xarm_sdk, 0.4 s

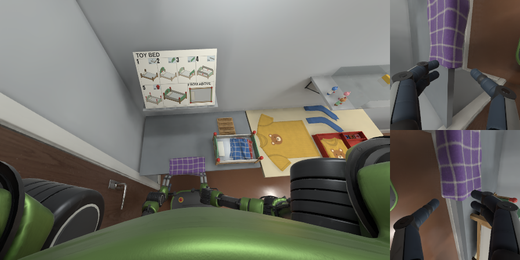R 259 -65 25, 76 3 -64, 64 -3 76, 60, tips 0 -39 145, 12 38 147, -12 38 146. L 255 166 25, 74 -20 -64, -65 3 -76, 59, tips 0 39 146, 12 -38 146, -12 -38 147. Base. Camera 94 -4 1063, 47 -3 -88, -6 -100 0
right.set_servo_cartesian([259.2, -64.7, 25.2, 130.2, -2.5, 89.9])
right.set_gripper_position(403)
right.move_thumb(0.0, -39.0, 145.5)
right.move_index(11.5, 38.0, 146.7)
right.move_middle(-11.5, 37.7, 146.5)
left.set_servo_cartesian([254.9, 165.9, 25.2, -129.9, -6.0, -100.0])
left.set_gripper_position(400)
left.move_thumb(0.0, 38.8, 145.5)
left.move_index(11.5, -37.7, 146.3)
left.move_middle(-11.5, -37.8, 146.5)
base.move(0.0, 0.0, 0.0)

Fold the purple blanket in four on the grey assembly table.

right.set_servo_cartesian([255.3, -64.2, 24.7, 130.2, -2.5, 89.9])
right.set_gripper_position(401)
right.move_thumb(0.0, -39.4, 145.7)
right.move_index(11.5, 38.5, 146.1)
right.move_middle(-11.5, 38.0, 146.4)
left.set_servo_cartesian([251.0, 166.2, 24.0, -129.9, -6.0, -100.1])
left.set_gripper_position(406)
left.move_thumb(0.0, 39.0, 145.4)
left.move_index(11.5, -38.2, 146.1)
left.move_middle(-11.5, -37.9, 146.8)
